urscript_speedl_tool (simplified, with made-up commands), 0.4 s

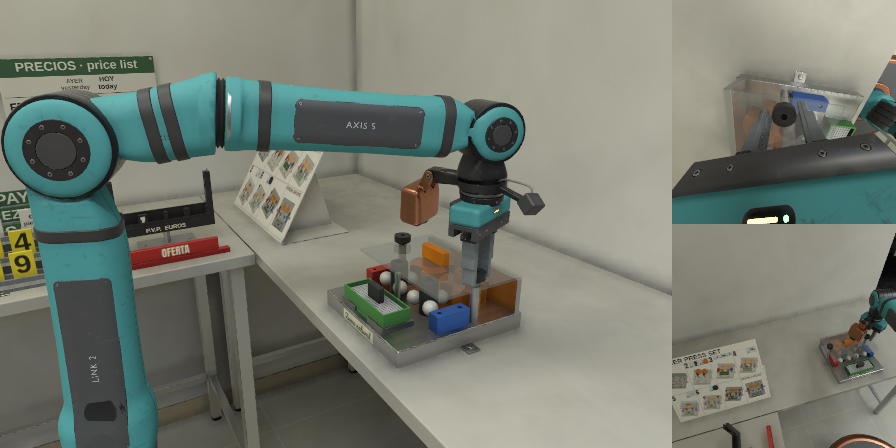R 214 330 723, 0 100 0, -66 1 -75, 38. Camera 446, -1 32 95, 100 3 0

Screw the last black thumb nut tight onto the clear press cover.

speedl(in_tool([0.001, -0.001, -0.001, -0.02, 0.00, -1.18]), a=5)
rq_move(194)
